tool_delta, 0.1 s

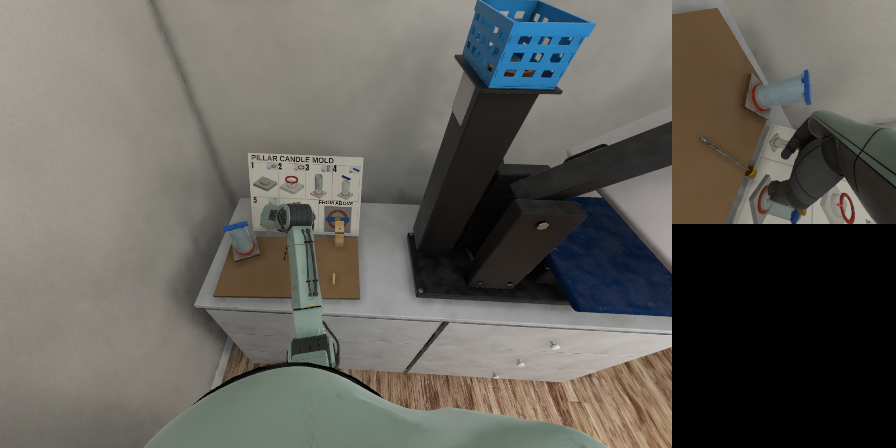R -185 710 621, 17 81 56, -96 1 28, 24, tips 19 26 149, 20 86 150, 8 52 90, -14 48 80. Base. Camera 815, 0 75 66, 100 0 0

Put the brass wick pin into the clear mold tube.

R502502522490500486501t500500500i500499500m500500499r500500500 B500500500
